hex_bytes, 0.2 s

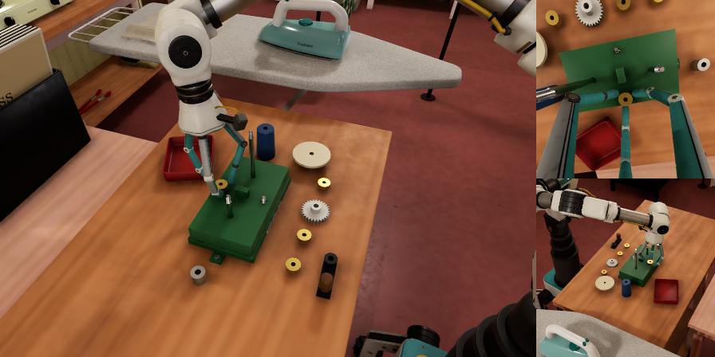R -100 536 528, 10 99 -4, -87 7 -49, 30, tips 0 -21 199, 19 10 199, -18 10 200. Camera 598, -1 70 71, 100 1 0

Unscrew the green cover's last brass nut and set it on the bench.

8008008007FA7F6685E478007FE80080A80A8008297FA800
